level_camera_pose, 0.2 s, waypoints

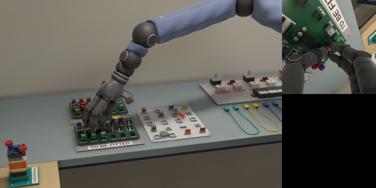R -171 731 1456, -50 82 -27, -42 -50 -76, 5, tips 0 -15 177, 15 13 178, -15 13 178. Base. Camera 774, 0 39 92, 100 1 0
R457683614450582473458450424005t500500500i500500500m500500500 B500500500

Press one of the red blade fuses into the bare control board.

R457683614450582473458450424000t500505500i500496500m500496500
